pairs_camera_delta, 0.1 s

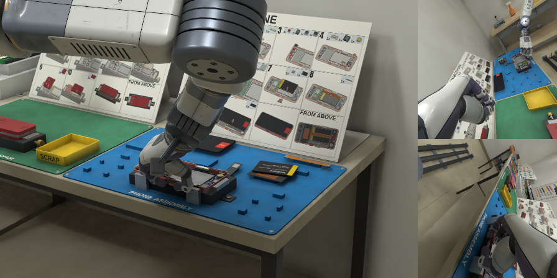R -67 89 1269, 25 71 66, -84 -18 52, 11, tips 18 29 106, 18 65 108, 6 44 70, -10 41 61, -22 40 55. L -339 -266 1526, 19 95 25, -93 9 35, 0, tips 14 -39 123, 22 -48 125, 4 -49 124, -12 -51 122, -28 -53 110. Base. Camera 561, -1 -93 -36

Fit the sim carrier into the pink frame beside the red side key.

R: position x=+0 y=+0 z=+0 rotation rx=+0.1 ry=-0.6 rz=+0.1 grip=+1 thumb thumb_x=+0 thumb_y=+0 thumb_z=+0 index index_x=-1 index_y=+0 index_z=-1 middle middle_x=+0 middle_y=+0 middle_z=+3 ring ring_x=+1 ring_y=-1 ring_z=+3 little little_x=+0 little_y=+0 little_z=+2 | L: position x=+0 y=+0 z=+0 thumb thumb_x=+0 thumb_y=-3 thumb_z=-1 index index_x=+1 index_y=-2 index_z=+0 middle middle_x=+0 middle_y=+0 middle_z=+0 ring ring_x=+0 ring_y=+0 ring_z=+0 little little_x=+0 little_y=+0 little_z=+0 | base forward=+0 left=+0 turn_left=+0.0
